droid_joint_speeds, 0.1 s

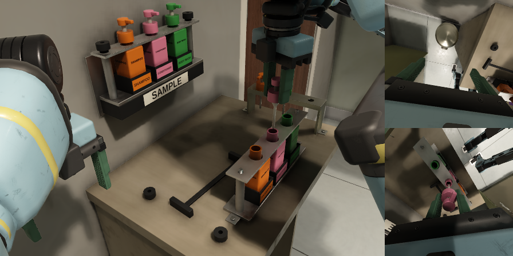R joints 140 28 -79 115 -67 100 -156, 390 -80 1018, -1 0 -100, -92 40 1, 33. L joints 140 56 -92 99 102 -101 44, 518 322 978, 0 0 -100, 0 -100 0, 110. Torso joints 329. Base. Camera 162 465 1309, 54 -65 -54, -79 -61 -6

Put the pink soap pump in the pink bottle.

[-0.16, 0.03, -0.10, 0.15, -0.19, -0.13, 0.05, 0.76, 0.00, -0.01, 0.00, -0.01, 0.00, 0.00, 0.00, 0.00, -0.001, 0.000, 0.000, 0.00]
